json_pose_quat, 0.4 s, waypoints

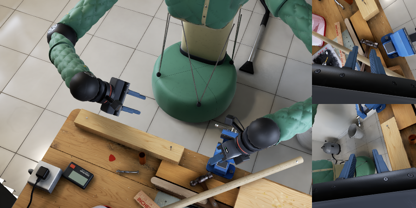R 795 16 219, -38 65 -66, 87 -1 -50, 41. L 859 316 164, 21 -46 -86, -66 58 -47, 29. Camera 1375 327 1300, -48 -21 -85, -39 92 -1
{"right": {"position": [0.795, 0.016, 0.219], "rotation": [0.406, -0.707, -0.576, -0.063], "gripper": 0.041}, "left": {"position": [0.859, 0.316, 0.164], "rotation": [0.008, -0.374, 0.889, -0.263], "gripper": 0.029}}

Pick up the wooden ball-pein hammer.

{"right": {"position": [0.795, 0.015, 0.219]}, "left": {"position": [0.879, 0.306, 0.144], "rotation": [0.058, -0.378, 0.916, -0.122]}}
